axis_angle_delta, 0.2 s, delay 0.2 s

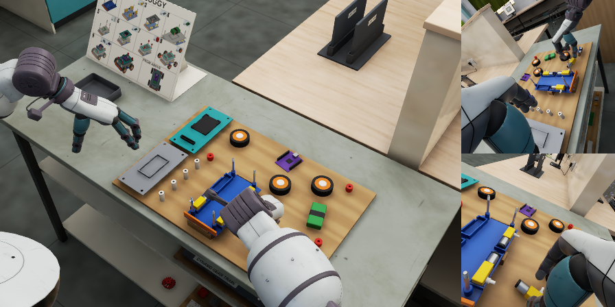R 736 -137 838, -5 15 -99, 99 -9 -7, 17, tips 21 32 153, 23 84 155, 9 54 93. L 637 260 985, 0 1 -100, -71 70 0, 119, tips 21 14 152, 30 -130 154, 6 -130 154. Base. Camera 111 -545 1905, 54 42 -72, 61 -79 0

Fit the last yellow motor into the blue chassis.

right position: 0.0 0.0 -0.5; rotation: -0.53 -0.30 -0.79 17.1; gripper: 1.8; thumb: 0.0 -0.1 0.0; index: 0.0 0.0 0.0; middle: 0.0 0.0 0.0
left position: 0.0 0.0 0.0; rotation: -0.58 -0.80 0.15 0.1
base: 0.0 0.0 0.0
